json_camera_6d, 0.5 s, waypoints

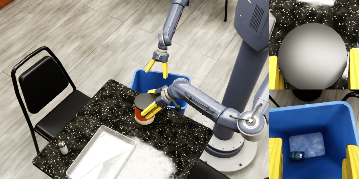R 139 -96 2016, -21 90 38, -90 -33 29, 102. L 62 79 1555, -61 36 71, 27 -75 61, 110. Camera 2106, -1 -64 -77
{"right": {"position": [0.139, -0.096, 2.016], "rotation": [-0.385, 0.286, -0.877, -0.899, -0.329, 0.288], "gripper": 0.102}, "left": {"position": [0.062, 0.079, 1.555], "rotation": [-0.746, -0.562, -0.357, 0.270, -0.746, 0.609], "gripper": 0.110}}

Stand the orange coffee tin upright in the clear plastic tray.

{"right": {"position": [0.139, -0.132, 1.972], "rotation": [-0.386, 0.286, -0.877, -0.900, -0.324, 0.290], "gripper": 0.110}, "left": {"position": [0.057, 0.083, 1.562], "rotation": [-0.745, -0.563, -0.359, 0.269, -0.745, 0.610], "gripper": 0.110}}
